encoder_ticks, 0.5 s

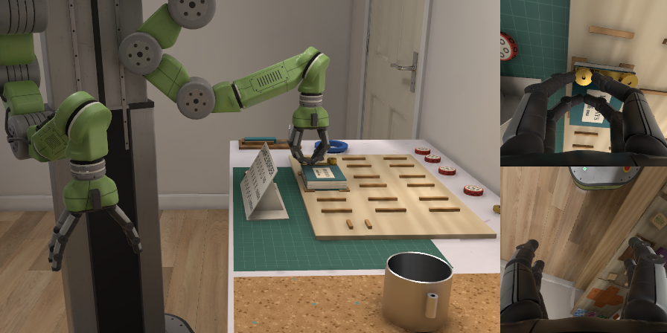R joints -10 -30 62 82 118 150 38, 405 -140 30, 0 0 -100, 0 100 0, 126, tips 18 -74 147, 18 74 147, -18 74 147, -18 -74 147. L joints 69 -48 84 75 123 144 -56, 191 478 61, 0 0 -100, 34 94 0, 18, tips 18 17 146, 18 -17 147, -18 -6 142, -18 7 142. Torso joints 677. Base. Camera 1339 -315 490, -84 45 -31, 47 88 0
1934,1706,2750,2982,3388,3760,2478,126,18,-74,147,18,74,147,-18,74,147,-18,-74,147,2832,1499,3007,2903,3451,3686,1411,18,18,17,146,18,-17,147,-18,-6,142,-18,7,142,677,0,0,2048

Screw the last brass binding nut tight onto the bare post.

1933,1705,2751,2982,3390,3758,2481,126,18,-74,147,18,74,147,-18,74,147,-18,-74,147,2858,1456,3005,2948,3447,3686,618,3,19,8,142,18,0,140,-18,-3,141,-18,4,141,676,0,0,2048
